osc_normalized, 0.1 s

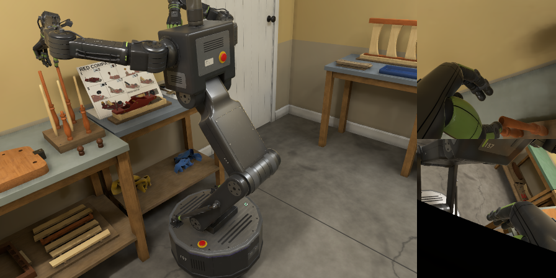R 386 -238 1124, 0 0 -100, -66 75 0, 96, tips 15 -12 123, 21 106 124, 4 106 125, -13 107 122, -28 104 102. L 628 358 1100, -1 0 -100, -98 -21 1, 40, tips 15 -19 124, 23 -75 125, 7 -74 125, -10 -40 66, -21 -39 60. Base. Camera -901 951 1443, 61 -64 -48, -75 -66 -7

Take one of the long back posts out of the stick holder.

[0.000, 0.000, 0.000, 0.000, 0.000, 0.000, -1.00, 0.000, 0.000, 0.000, 0.000, 0.000, 0.000, 0.000, 0.000, 0.000, 0.000, 0.000, 0.000, 0.000, 0.000, 0.000, -0.014, -0.012, 0.004, 0.000, 0.000, 0.000, 0.20, -0.002, -0.018, 0.001, 0.000, 0.000, 0.000, 0.000, 0.007, 0.002, 0.000, 0.000, 0.000, 0.000, 0.000, 0.000, 0.000, 0.000, 0.000]
